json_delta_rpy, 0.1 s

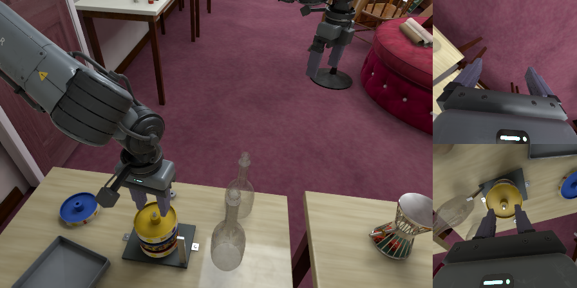R 487 -209 151, 0 0 -100, -83 -56 0, 42. L 461 362 274, 0 0 -100, 0 100 0, 94. Base. Camera 811 -326 627, -55 48 -68, 63 77 3

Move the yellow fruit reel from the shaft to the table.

{"right": {"position": {"x": 0.9, "y": -1.1, "z": -9.3}}}
